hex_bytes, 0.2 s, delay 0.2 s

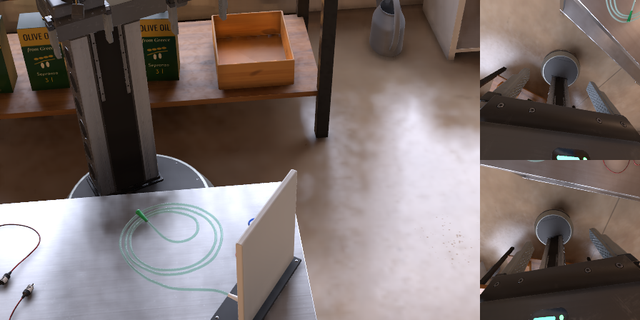R -360 957 1416, 0 100 0, -88 0 -47, 107. L -113 968 1518, 0 100 0, -88 0 -47, 110. Camera 1299, -1 68 73, 100 2 0

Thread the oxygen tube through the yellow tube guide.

8F47C88BB7FD7FCCA9606800800800800800800000
